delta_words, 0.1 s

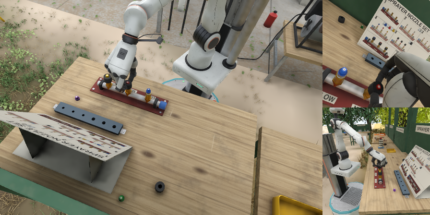R -91 677 558, 2 100 0, -44 1 -90, 14, tips 24 41 154, 25 90 156, 9 63 90, -14 58 81, -31 59 73. Camera 767, 8 83 55, 100 -9 0

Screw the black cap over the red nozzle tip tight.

R away 1 cw 12 tipleft 1 close 14t502514495i502486494m500501500r500502499l500500499
